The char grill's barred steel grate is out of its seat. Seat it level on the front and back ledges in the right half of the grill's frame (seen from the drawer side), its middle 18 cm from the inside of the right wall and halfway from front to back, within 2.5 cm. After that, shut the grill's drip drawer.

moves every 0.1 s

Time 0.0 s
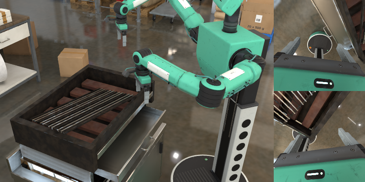C532 R474692709500600500468500595110e547618765 L505707569500600501467499595110e571659504

R502499499 L502499499
R502499500
R502498502
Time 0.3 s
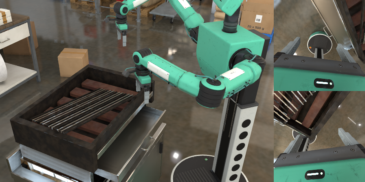C532 R474692709500600500468500595110e547618765 L505707569500600501467499595110e571659504

R501497507499501501500
R501497512499501502500
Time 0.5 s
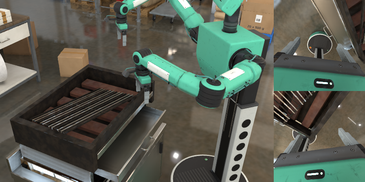C532 R474692710500600500468500595110e548619766 L505707569500600501468499595110e571659504

R502498516498502502500e508505509
R502498520498502503500e511506511
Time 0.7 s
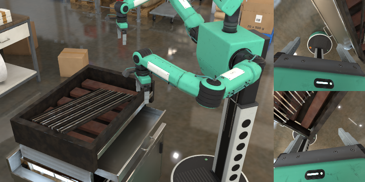C532 R474692714498600498469501595110e551620769 L505707569500600501467499595110e571659504

R502499523497502503500e513510515 L501499500
R503501524496502503500e514514517
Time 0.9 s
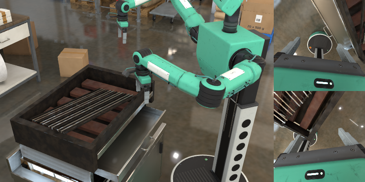C532 R474691719496600496471503596110e554623772 L505707569500600501467499595110e571659504

R503503525496502503500e515517518
R504506525496502503500e515521519
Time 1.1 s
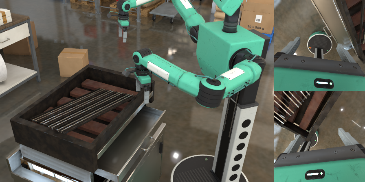C532 R475692724493600493472505596110e558627777 L505707569500600501468499595110e571659504

R504508523495501503500e515524519
R504512519494500504500e513528518
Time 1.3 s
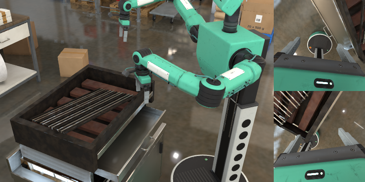C532 R475694730491599489473509596110e562632782 L505707569500600501468499595110e571659504

R503515515494499504500e511532517
R502517510493498503500e508535515
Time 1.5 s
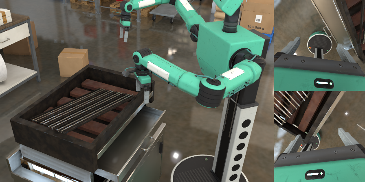C532 R475698734488598483472513595110e565640786 L505707569500600501468499595110e571659504

R501519503493497503500e504537512
R500521496493496503500e499540509
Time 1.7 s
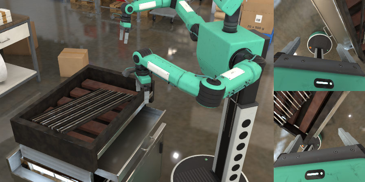C532 R475702735486596477470518594110e567648789 L505707569500600501468499595110e571659504

R499521489494494503500e497540507
R497520483494493504500e491542503
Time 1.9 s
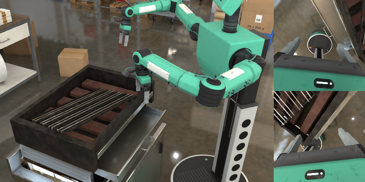C532 R474707733485595472465522591110e566656790 L505707569500600501468499595110e571659504

R496518477494492504500e487543500
R495516471494491504500
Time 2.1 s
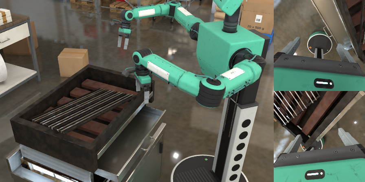C532 R473711729484593467459525588110e564664790 L505707569500600501467499595110e571659504

R494513467495490505500e481540494
R493510464495490505500e479535491
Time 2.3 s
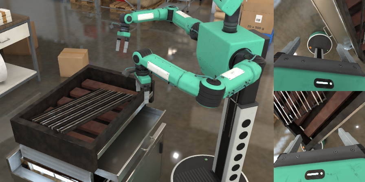C532 R471715722484591462452527584110e561672789 L505707569500600501467499595110e571659504

R493506462496490505500e476528488 L502500499
R494503463497490505500e478524488
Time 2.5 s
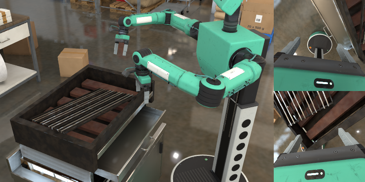C532 R469717714484589458445528579110e556678787 L505707569500600501468500595110e571659504

R495501464498491505500e478520487
R496500466498491504500e478517486
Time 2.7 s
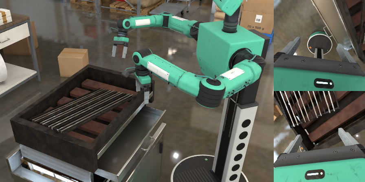C532 R468718706484588455439527574110e552682784 L505707569500600501467499595110e571659504

R497498470498492504500e479512486
R498497474499493504500e483510488
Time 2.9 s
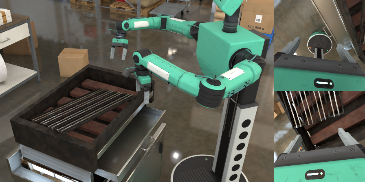C532 R467718699484587453433526570110e548684782 L505707569500600501467499595110e571659504

R499496479500494504500e486508490
R500497484500496503500e489505492
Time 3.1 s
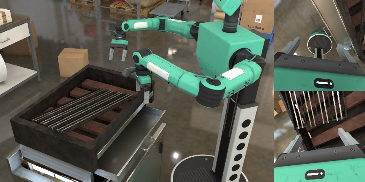C532 R466717695484586452429524566110e545686780 L505707569500600501467499595110e571659504

R500497489499498502500e492504494
R501498494e495503496
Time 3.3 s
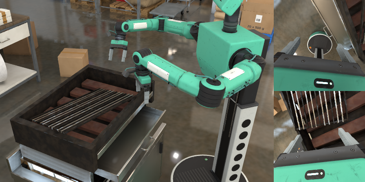C532 R466717692484586451428523565110e543686779 L505707569500600501468499595110e571659504

R501498498500499500500e496502497
Re497501498
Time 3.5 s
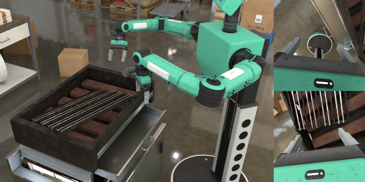C532 R466717692484586451427523565110e543686779 L505707569500600501467499595110e571659504

hold
hold
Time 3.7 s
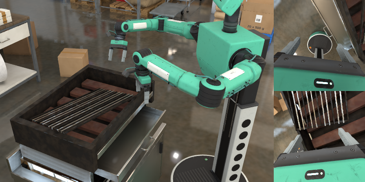C532 R465717692484586451427523564110e543686779 L505707569500600501468499595110e571659504

hold
hold
R503498499
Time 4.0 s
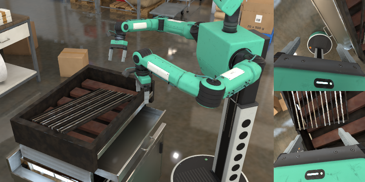C532 R466717692484586451427523564110e543686779 L505707569500600501467499595110e571659504

hold
hold
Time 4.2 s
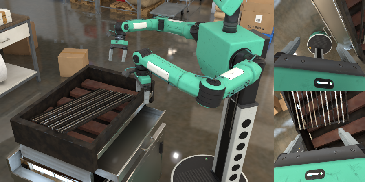C532 R466716692484586451427523564110e543686779 L505707569500600501468499595110e571659504

R497503491500500500462
R490509481
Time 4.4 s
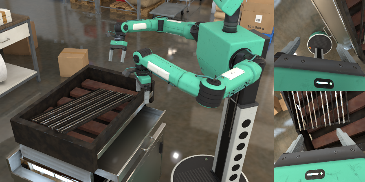C532 R465718689485586451427524564089e542687778 L505707569500600501467500595110e571659504

R482516470
R476521462
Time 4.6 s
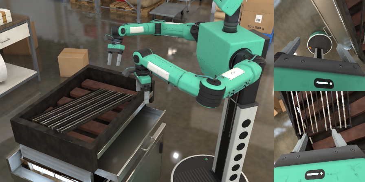C532 R460722683485586451427524564072e537691773 L505707569500600501467500595110e571659504

R473524456
R471526453
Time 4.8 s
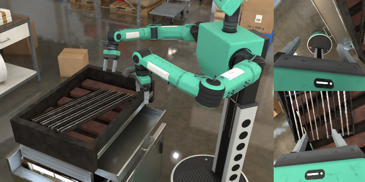C532 R453728673485586451427524564072e529697765 L504708569500600501468500595110e571659504

R470526451
R471527452
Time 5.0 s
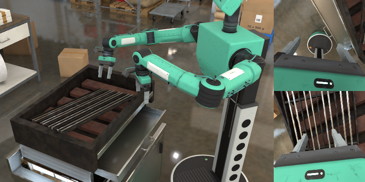C532 R446734662485586451427524564072e522702754 L505707569500600501468500595110e571659504

R472527453e474514451
R473527456
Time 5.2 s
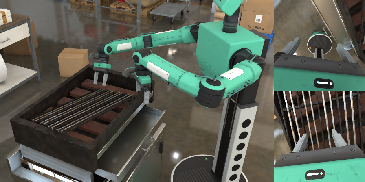C532 R439740653485586451427524564072e517705744 L505707569500600501467500595110e571659504

R476525460
R480523466
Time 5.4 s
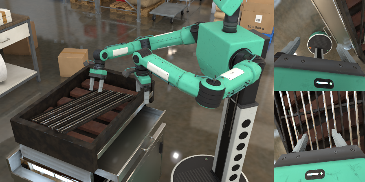C532 R434746644485586451427524564072e513707734 L505707569500600501467499595110e571659504

R485517475
R491511483
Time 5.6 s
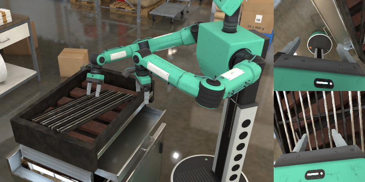C532 R431750639485586451427524564072e511709727 L505708569500600501467499595110e571659504

R496505492
hold
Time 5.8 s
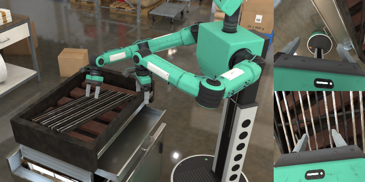C532 R430751638485586451427524564072e510709724 L505707569500600501467499595110e571659504

hold
hold
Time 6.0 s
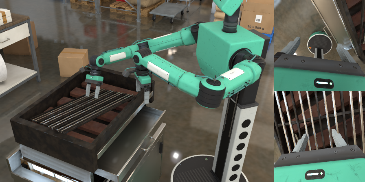C532 R430751638485586451427524564072e510709724 L505707569500600501467499595110e571659504

R501499500
hold
R499500498
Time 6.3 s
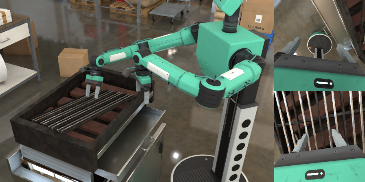C532 R430751638485586451427524564072e510709724 L505707569500600501467499595110e571659504

R496503495
R493507492
